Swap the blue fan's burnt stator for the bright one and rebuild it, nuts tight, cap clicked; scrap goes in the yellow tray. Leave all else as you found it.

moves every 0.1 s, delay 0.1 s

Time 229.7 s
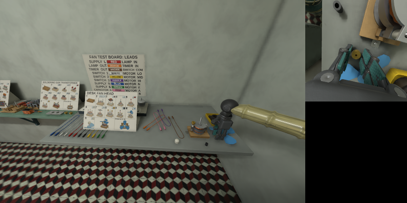C527 R613633379500600501510499599032e677570278

R499500500500500500484
hold
hold
hold
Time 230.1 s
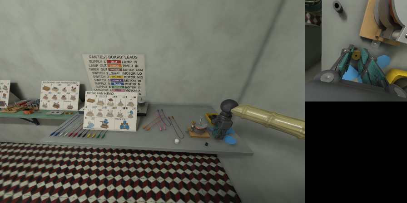C527 R613633379500600501510499599023e677570278

hold
R499499500500500500491
hold
hold
R500494500
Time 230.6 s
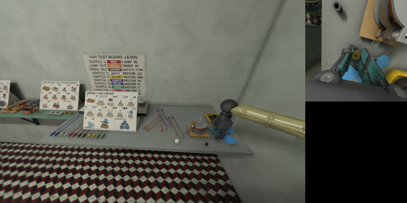C527 R613633379500600501510499599022e677570278

R500488499
R499479499
R499473500500498500500
R498472501500489500500
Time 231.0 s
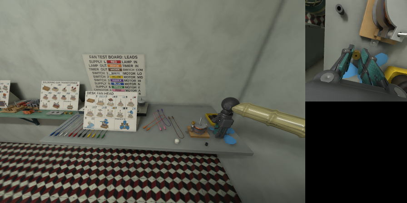C527 R613627379500600501510499599022e677568277

R496475502500476500500
R492475505500463500500
R489474508500453499500e494493512
R485475510500448499500e491493518
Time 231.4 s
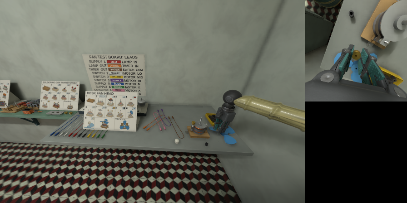C527 R612617380499600501477499597022e676566279

R482478513500447499500
R480481514500446500500
R479486514500445500500
R481490514500446500500
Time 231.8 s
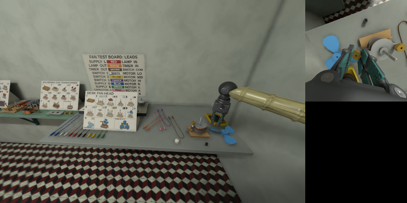C527 R604607386500600501410499543022e671561289

R483495513500446499500e490500519
R486500510500451499500e493502514
R490506507500462500500
R494507503500476500500
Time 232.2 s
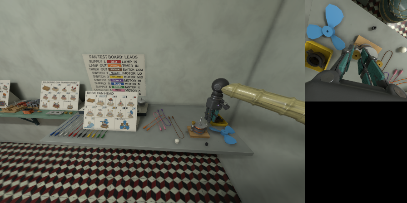C527 R598605391500600501403500477022e668560294

R498507501501489500500
R499505500
hold
hold
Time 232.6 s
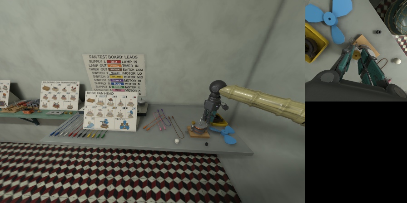C527 R596609392500600501410501456022e667561296

hold
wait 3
R500500500
R500501500
R500503500499500500500
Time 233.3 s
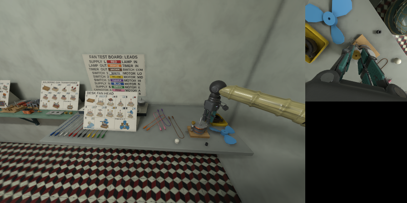C527 R596609392500600501410501456022e667561295

R500504500
R499505500
R499505500
R500505499
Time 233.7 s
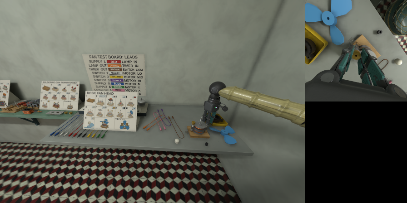C527 R596611392500600500410500456022e667562296

R500505500
R499503500
hold
R500501500
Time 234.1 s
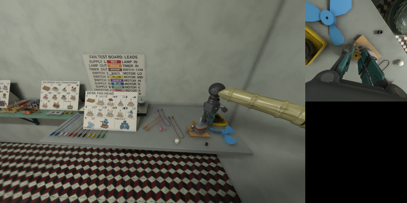C527 R596612392500600500410500456022e667562296

hold
hold
R500501500500522500506
R500501500500543500500
R500501500500552500500e500501500
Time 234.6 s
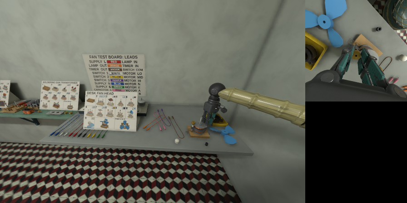C527 R596612392500600500403500477022e667562296

R500501500500553500500
R500501500500553500500
R500501500500553500500
R500501500500553500500
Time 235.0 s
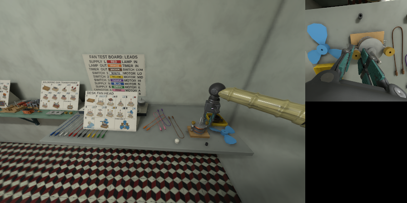C527 R597612392500600501414499551023e667561296

R500501499500552500500e500500500
R500501499500552500500
R500501499500553500500
R500501499500553500500
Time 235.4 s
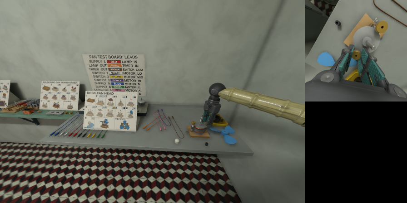C527 R596612392500600501475499597023e667560295

R500501499500552500500
R500500499500552500500
R500500499500553500500e499499501
R500500499500553500500
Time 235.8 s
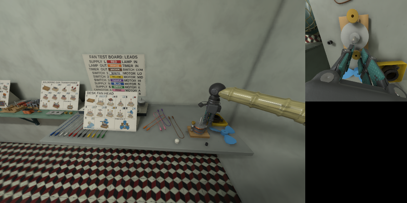C527 R597612392500600501559499581023e667558295

R500500499500552500500
R500500500500552500500
R500500500500553500500e499499501
R500500499500553500500
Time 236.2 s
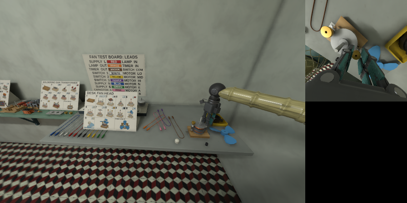C527 R597612392500600501599500516023e667556295

R500500499500552500500
R500500500500552500500
R500500500500552500500
R500500500500552500500e499497500
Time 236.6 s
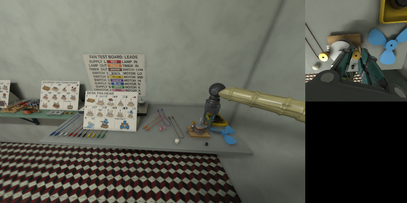C527 R596612392500600501582501442023e666554294

R500500500500553500500
R500500500500553500500
R500500500500552500500
R500501500500552500500e500499500
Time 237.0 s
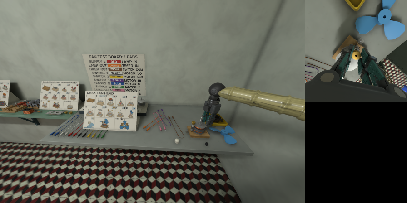C527 R596612392500600501517501402023e666552294

R500501500500543500500
R500500500500522500500
R500500499500506500500
hold
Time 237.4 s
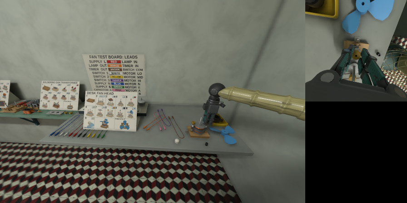C527 R596613392500600501479500402023e666552294

hold
R500499500
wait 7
R500500500500478500510
R500500499500457500509
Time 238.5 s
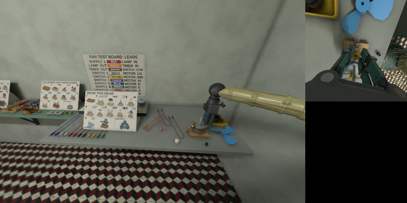C527 R596613392500600500478500402023e666552294

R500500499500449500500
R500500499500448500500e501506501
R500500500500448500500
R500500500500448500500
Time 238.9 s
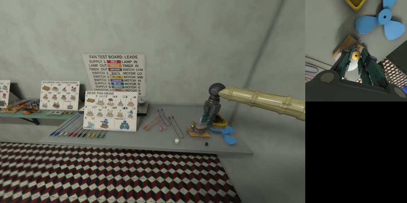C527 R596613392500600500554501416026e666554294

R499499500500448500500
R498499499500448500500e501506501
R499500500500448500500
R500501500500448500500
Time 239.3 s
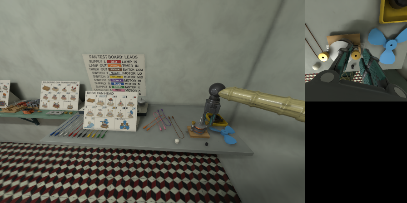C527 R596612392500600500595500468032e666555295

R499499500501448500500
R499498499500448500500
R500499499500448500500e501506501
R500500500500449500500
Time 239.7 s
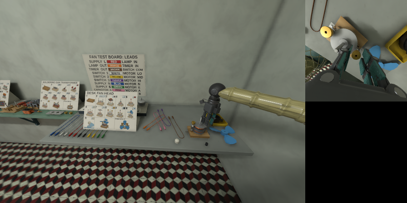C527 R596612392500600501585500552032e667557295

R500501500500449500500
R499499500500448500500
R499499500500448500500e501505500
R500500500500448500500
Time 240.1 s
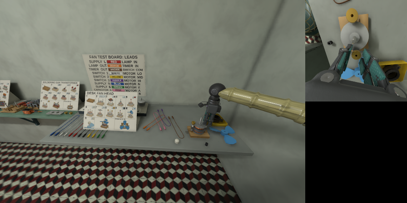C527 R597613392500600500534500594032e667558295

R500500501500448500500
R499499501500449500500
R499499500500449500500e501504500
R499500499500448500500
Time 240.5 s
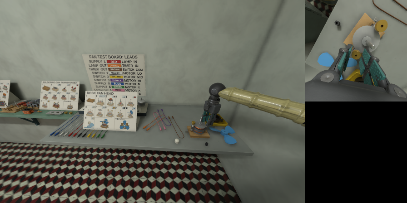C527 R597612392499600500450499587032e667560295

R500500500500448500500
R499499500501448500500
R499499500501449500500e501505500
R499500499500449499500
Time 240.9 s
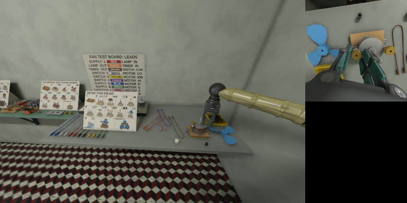C527 R597612392499600501407499536032e667561295

R499500500500448499500
R499499500500456500488
R499499500500474500500
R499500500500489500500
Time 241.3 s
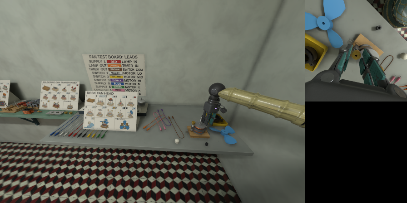C527 R597612392500600501408500461024e667562296

hold
hold
R500500500500500500496
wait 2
R499500500500522500500e500503501
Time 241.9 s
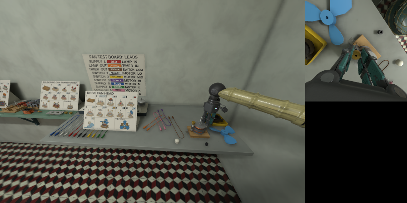C527 R596612392500600501410500456023e667562296

R500500500500544500500
R500500500500552500500
R500500500500552500500
R500500500500552500500
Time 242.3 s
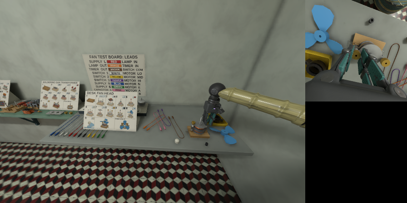C527 R597612392500600501401500515023e667562296

R500500500500552500500e500500500
R500500500500553500500
R500500500500553500500
R500500500500552500500
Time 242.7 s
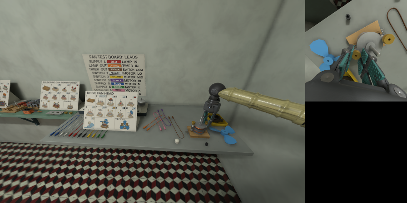C527 R597612392500600501449499586023e667560295

R500500500500552500500
R500500500500552500500e500498499
R500500500500552500500
R500500500500553500500
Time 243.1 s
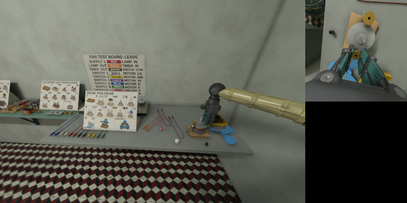C527 R597612392500600501514499599023e667559295

R499500500500553500500
R499500500500552500500e499498501
R499500500500552500500
R500500500500552500500
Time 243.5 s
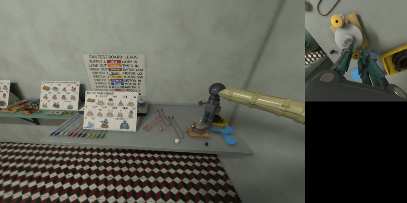C527 R596612392500600501585500552023e667557295

R499500500500552500500
R499500500500552500500e500498499
R499500500500552500500
R499500500500553500500
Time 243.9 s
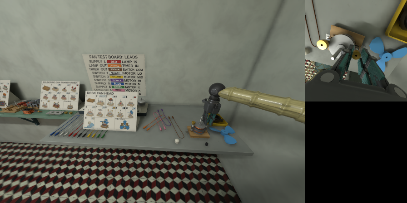C527 R596612392500600501597500478023e666555295

R499500500500553500500e500497499
R499500500500552500500
R499500500500552500500
R499500500500552500500
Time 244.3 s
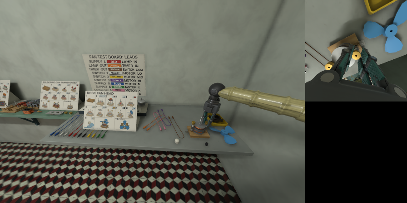C527 R596612392500600501553501415023e666553294

R499500500500552500500e500498499
R499500500500552500500
R500500500500543500500
R499500500500523500500
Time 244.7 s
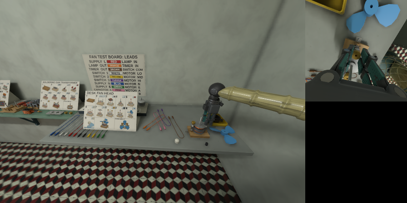C527 R596612392500600500484500401023e665552294

hold
hold
R499500500500478500510
R499500500500456500509
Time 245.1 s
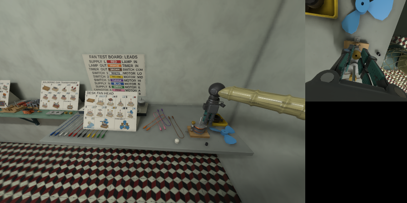C527 R596612392500600500490500401029e665551294

R500500499500448500500e502507500
R500499499500449500500
R500500500500449500500
R499499500500448500500
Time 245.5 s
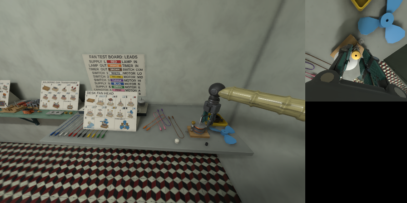C527 R596612392500600500562500421032e666553294

R499499500500448500500e502506500
R500499500500448500500
R500500500500448500500
R499500499500448500500
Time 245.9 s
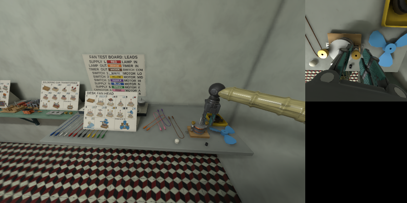C527 R596613392500600500598500478032e666555295

R499499499500449500500e501507501
R500499500500449500500
R500501500500448500500
R499500500500448500500
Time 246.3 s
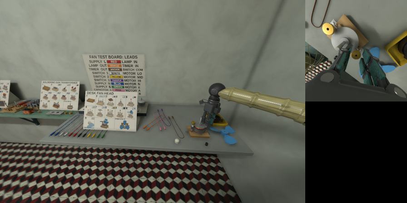C527 R596613392500600500580500560032e667558295

R499499500500448500500
R500499500500448500500
R500500500500449500500e501507501
R500500500500449500500
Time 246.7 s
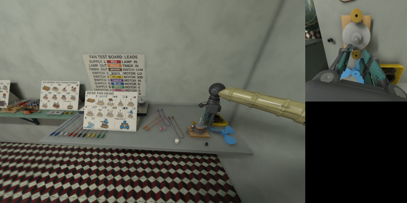C527 R597612392500600501515499599032e667559295

R499500500500448500500
R499499500500448500500
R499500500500448500500
R500500500500449500500
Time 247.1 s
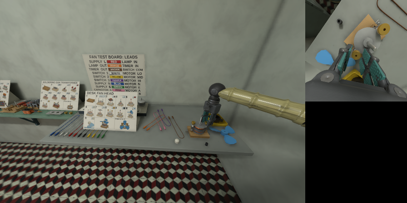C527 R597613392500600501442499581032e667560295

R500500500500449500500e501505500
R499499500500448500500
R499500500500448500500
R499499500500448500500
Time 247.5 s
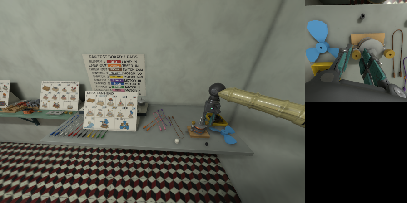C527 R597613392500600500404499527032e667561295

R499499499500448500500e501505500
R499499500501457500488
R499500500500475500500
R499500500500489500500
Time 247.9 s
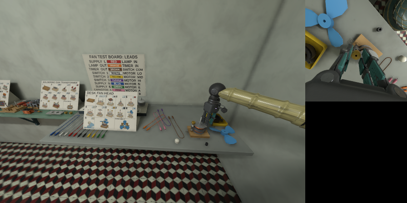C527 R596612392499600500409500459023e667563296

hold
hold
R499500500500500499496
hold
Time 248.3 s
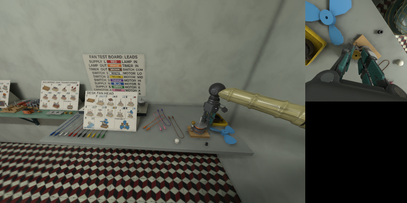C527 R596612392500600500410500456023e667563296

hold
R500500500500522500500
R500500500500544500500
R500500500500552500500e501498498
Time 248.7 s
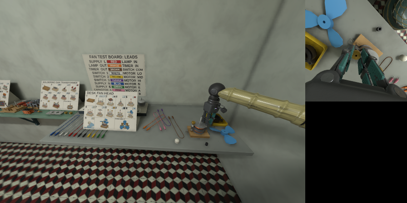C527 R596612392500600500403500477023e667562296

R500500500500552500500
R500500500500552500500
R500500500500552500500e500500500
R500500500500552500500
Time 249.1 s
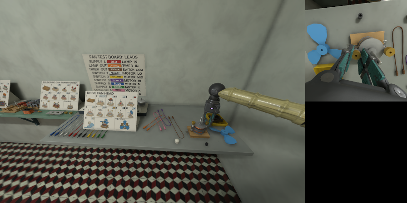C527 R597613392500600500420500560023e667561296

R500500500500552500500
R499500499500552500500
R499500499500553500500
R499500499500553500500e500498499
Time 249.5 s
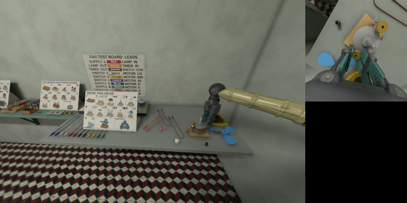C527 R597613392500600501475499597023e667560295

R499500499500552500500
R499500500500552500500
R499500500500552500500
R499499500500552500500e500499500
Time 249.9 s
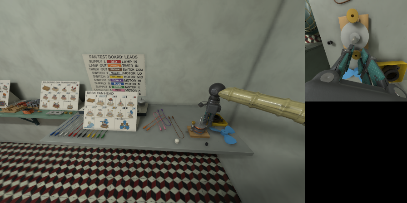C527 R596613392500600501559500581023e667557295

R499499500500552500500
R499499500500552500500
R499499500500553500500
R499499500500553500500e500498499
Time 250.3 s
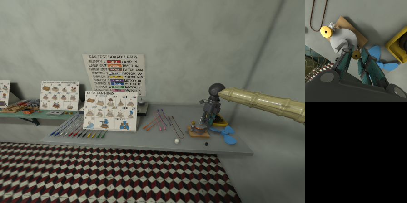C527 R596613392500600501599500516023e666556295

R499499500500552500500
R499499500500552500500
R499499500500552500500
R499499500500552500500e500497499
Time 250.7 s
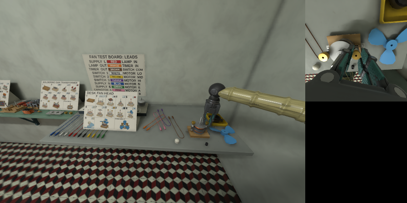C527 R596613392500600501587500450023e666555294

R499499500500552500500
R499500500500553500500
R499500500500553500500
R499500500500552500500e500498499
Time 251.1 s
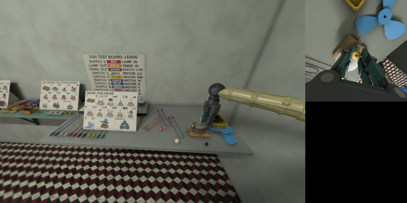C527 R596613392500600500517501401023e666552294

R500500500500542500500
R500500500500522500500
hold
hold
